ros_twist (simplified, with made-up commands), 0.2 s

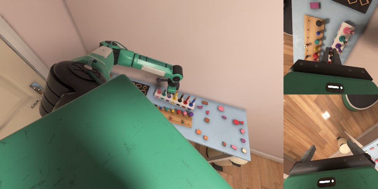R 409 -560 254, 0 0 -100, 0 100 0, 110. L 536 310 140, -1 1 -100, 78 63 0, 13. Base. Head 52 57. Camera 98 54 863, 33 43 -84, 79 -62 0

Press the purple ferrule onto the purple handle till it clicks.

right_twist: {linear: {x: 0.000, y: 0.000, z: 0.000}, angular: {x: 0.00, y: 0.00, z: 0.00}}
right_gripper: {position: 0.110}
left_twist: {linear: {x: 0.148, y: 0.046, z: 0.048}, angular: {x: -0.01, y: 0.03, z: -0.61}}
left_gripper: {position: 0.000}
cmd_vel: {linear: {x: 0.000, y: 0.000}, angular: {z: 0.00}}
head: {pan: 0.00, tilt: 0.00}
